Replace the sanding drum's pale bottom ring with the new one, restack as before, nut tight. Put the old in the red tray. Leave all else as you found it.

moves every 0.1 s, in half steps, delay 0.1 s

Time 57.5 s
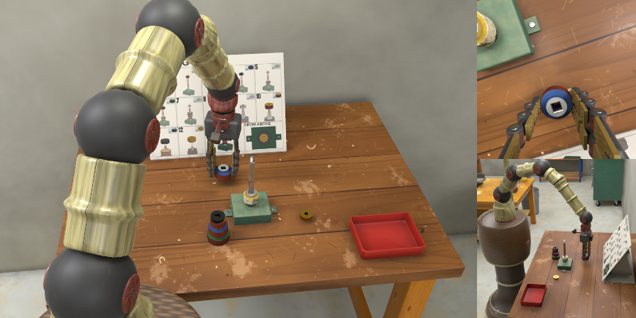C540 R490735518500600499401500517048e470593444

R501518496501500498518
R500508497
R500500497
hold
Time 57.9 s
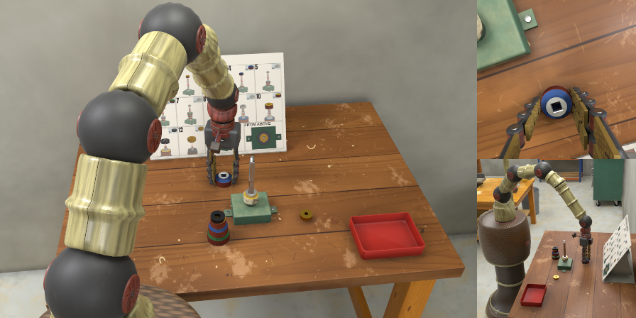C540 R490740518500600500401500517048e471596445

hold
hold
hold
hold
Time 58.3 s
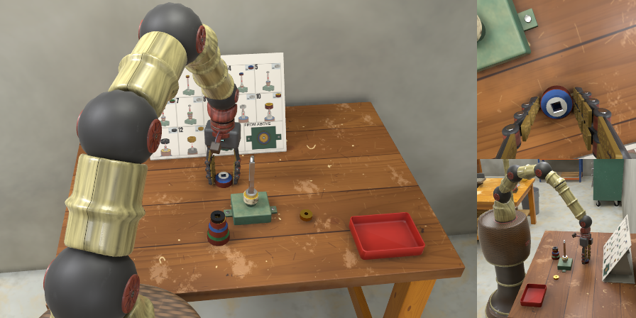C540 R490740518500600500401500517059e471596445

hold
hold
R501484498500500500478
R501468498
